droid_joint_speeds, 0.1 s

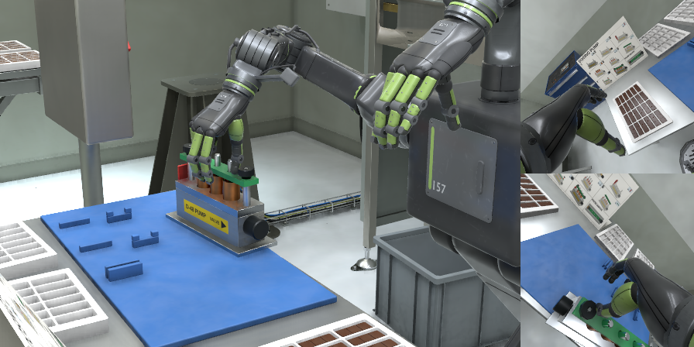R joints 140 69 -116 124 91 -70 41, 424 -255 163, 0 -1 -100, 97 24 0, 49, tips 15 14 125, 23 78 125, 7 79 125, -10 40 66, -22 39 60. L joints -2 137 47 108 122 -77 47, 373 208 343, 0 0 -100, -100 0 0, 96, tips 15 12 123, 21 -106 124, 4 -106 125, -13 -107 122, -28 -104 102. Torso joints 359. Base. Camera 1031 991 625, -46 -83 -32, -87 49 -1

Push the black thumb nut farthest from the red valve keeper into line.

[-0.01, -0.01, 0.00, -0.01, 0.00, 0.01, 0.00, 0.20, 0.000, 0.000, 0.000, 0.000, 0.000, 0.000, 0.000, 0.000, 0.000, 0.000, 0.000, 0.000, 0.000, 0.000, 0.000, 0.00, 0.00, 0.00, 0.00, 0.00, 0.00, 0.00, 0.00, 0.000, 0.000, 0.000, 0.000, 0.000, 0.000, 0.000, 0.000, 0.000, 0.000, 0.000, 0.000, 0.000, 0.000, 0.000, 0.000, 0.000, 0.000, 0.00]
